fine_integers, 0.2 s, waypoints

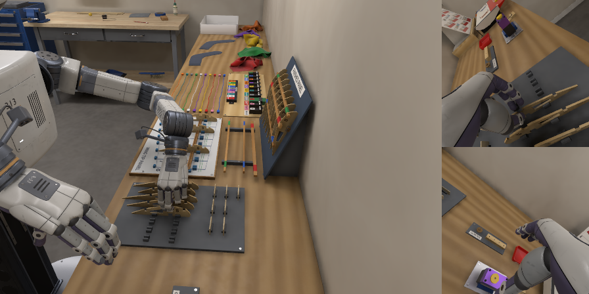R 450 -396 263, 0 -1 -100, 100 0 0, 96, tips 15 -12 123, 21 106 124, 4 106 125, -13 107 122, -28 104 102. L 507 -71 45, 0 -6 -100, -1 100 -6, 10, tips 15 -34 124, 24 -60 126, 6 -59 125, -10 -40 66, -21 -39 59. Base. Camera 691 -707 646, -6 84 -54, 100 7 1
45000,-39633,26279,22167,22153,-38,9600,1495,-1203,12306,2111,10564,12424,395,10632,12533,-1255,10667,12163,-2812,10436,10223,50668,-7076,4482,125,-31379,922,979,1494,-3445,12431,2400,-5961,12569,615,-5886,12505,-964,-4006,6585,-2141,-3925,5949,0,0,0

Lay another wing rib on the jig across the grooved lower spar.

44987,-39660,26276,22167,22155,-40,9600,1492,-1201,12307,2112,10562,12425,393,10631,12533,-1256,10666,12164,-2813,10435,10223,50674,-7056,3281,-14,-31417,737,994,1510,-3451,12432,2399,-5966,12568,614,-5891,12502,-968,-4004,6593,-2075,-3878,5958,0,24,-2
